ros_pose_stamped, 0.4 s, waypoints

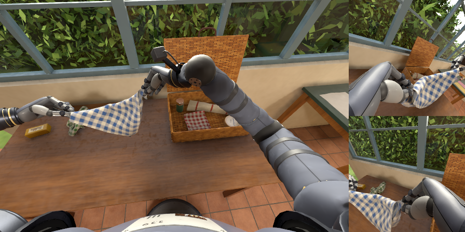R 480 103 451, -12 64 -76, 96 27 8, 0, tips 15 41 125, 23 50 126, 4 48 126, -12 47 122, -28 49 109. L 441 390 385, -7 -93 -37, -100 9 -3, 0, tips 15 -39 125, 22 -51 126, 4 -51 126, -12 -47 122, -28 -49 110. Base. Head 0 52. Camera 126 0 764, 62 0 -79, 0 -100 0
right_pose: {position: {x: 0.4800, y: 0.1033, z: 0.4507}, orientation: {x: -0.555, y: -0.755, z: -0.240, w: 0.254}}
right_gripper: {position: 0.0000}
right_thumb: {thumb_x: 0.0154, thumb_y: 0.0408, thumb_z: 0.1246}
right_index: {index_x: 0.0227, index_y: 0.0503, index_z: 0.1257}
right_middle: {middle_x: 0.0040, middle_y: 0.0479, middle_z: 0.1257}
right_ring: {ring_x: -0.0123, ring_y: 0.0474, ring_z: 0.1219}
right_little: {little_x: -0.0277, little_y: 0.0493, little_z: 0.1092}
left_pose: {position: {x: 0.4409, y: 0.3902, z: 0.3849}, orientation: {x: 0.551, y: -0.617, z: 0.387, w: 0.406}}
left_gripper: {position: 0.0000}
left_thumb: {thumb_x: 0.0153, thumb_y: -0.0387, thumb_z: 0.1255}
left_index: {index_x: 0.0217, index_y: -0.0513, index_z: 0.1259}
left_middle: {middle_x: 0.0039, middle_y: -0.0509, middle_z: 0.1255}
left_ring: {ring_x: -0.0124, ring_y: -0.0467, ring_z: 0.1218}
left_little: {little_x: -0.0281, little_y: -0.0490, little_z: 0.1095}
base: {forward: 0.0000, left: 0.0000, turn_left: 0.000}
head: {pan: 0.001, tilt: 0.907}

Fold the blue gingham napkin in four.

right_pose: {position: {x: 0.4759, y: 0.1358, z: 0.4849}, orientation: {x: -0.560, y: -0.768, z: -0.220, w: 0.221}}
right_thumb: {thumb_x: 0.0168, thumb_y: 0.0601, thumb_z: 0.1175}
right_index: {index_x: 0.0203, index_y: 0.0392, index_z: 0.1216}
right_middle: {middle_x: 0.0046, middle_y: 0.0422, middle_z: 0.1229}
right_ring: {ring_x: -0.0123, ring_y: 0.0473, ring_z: 0.1219}
left_pose: {position: {x: 0.4396, y: 0.4041, z: 0.3657}, orientation: {x: 0.554, y: -0.594, z: 0.400, w: 0.424}}
left_thumb: {thumb_x: 0.0171, thumb_y: -0.0600, thumb_z: 0.1176}
left_index: {index_x: 0.0203, index_y: -0.0390, index_z: 0.1212}
left_middle: {middle_x: 0.0041, middle_y: -0.0453, middle_z: 0.1227}
left_ring: {ring_x: -0.0123, ring_y: -0.0473, ring_z: 0.1214}
left_little: {little_x: -0.0272, little_y: -0.0498, little_z: 0.1095}
base: {forward: 0.0002, left: 0.0000, turn_left: -0.001}
